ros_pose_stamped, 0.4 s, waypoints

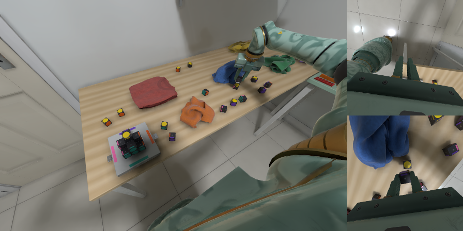R 497 -620 83, 10 -12 -99, -77 -64 0, 26. L 373 311 182, -1 0 -100, 100 -8 -1, 12. Base. Head -30 52. Camera 201 -38 452, 53 -31 -79, -50 -87 0
right_pose: {position: {x: 0.4967, y: -0.6195, z: 0.0833}, orientation: {x: 0.903, y: -0.422, z: 0.072, w: 0.033}}
right_gripper: {position: 0.0260}
left_pose: {position: {x: 0.3728, y: 0.3111, z: 0.1824}, orientation: {x: -0.735, y: -0.678, z: 0.003, w: 0.004}}
left_gripper: {position: 0.0120}
base: {forward: 0.0000, left: 0.0000, turn_left: 0.000}
head: {pan: -0.522, tilt: 0.909}

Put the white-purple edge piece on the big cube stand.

right_pose: {position: {x: 0.5020, y: -0.4782, z: 0.0995}, orientation: {x: 0.940, y: -0.337, z: 0.040, w: 0.015}}
right_gripper: {position: 0.0000}
left_pose: {position: {x: 0.3730, y: 0.3115, z: 0.1823}, orientation: {x: -0.735, y: -0.678, z: 0.003, w: 0.004}}
base: {forward: -0.0001, left: 0.0000, turn_left: 0.000}
